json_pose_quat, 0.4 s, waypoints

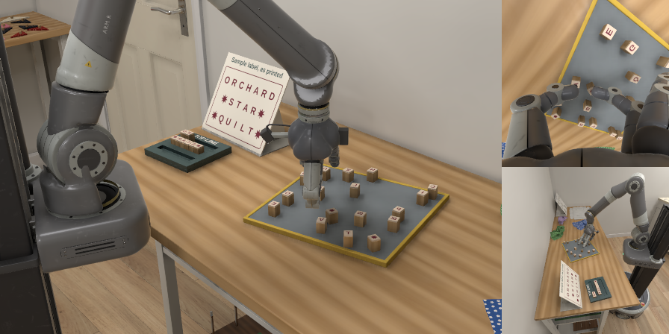R 498 -51 79, 2 5 -100, 46 89 5, 20, tips 0 -23 158, 30 122 159, 0 20 160, -30 125 157. Base. Camera 45 -1201 748, 24 87 -44, 95 -30 -5
{"arm": {"position": [0.498, -0.051, 0.079], "rotation": [0.003, 0.237, 0.971, 0.025], "gripper": 0.020, "thumb": [0.000, -0.023, 0.158], "index": [0.030, 0.122, 0.159], "middle": [0.000, 0.020, 0.160], "ring": [-0.030, 0.125, 0.157]}, "base": [0.000, 0.000, 0.000]}

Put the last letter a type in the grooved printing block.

{"arm": {"position": [0.506, -0.076, 0.070], "rotation": [0.009, 0.292, 0.956, 0.022], "index": [0.030, 0.125, 0.157]}}
